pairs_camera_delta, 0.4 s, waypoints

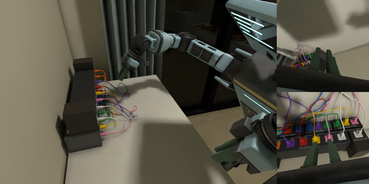R -96 -80 880, -53 80 29, 36 52 -77, 24. L 191 146 386, -37 54 76, -63 45 -63, 14. Base. Camera 1433, -2 -83 -56

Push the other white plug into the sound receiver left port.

R: position x=+30 y=-40 z=+43 rotation rx=-1.1 ry=-2.7 rz=+0.2 | L: position x=+0 y=+0 z=+1 rotation rx=+0.0 ry=+0.0 rz=-0.1 | base forward=+1 left=+0 turn_left=+0.1
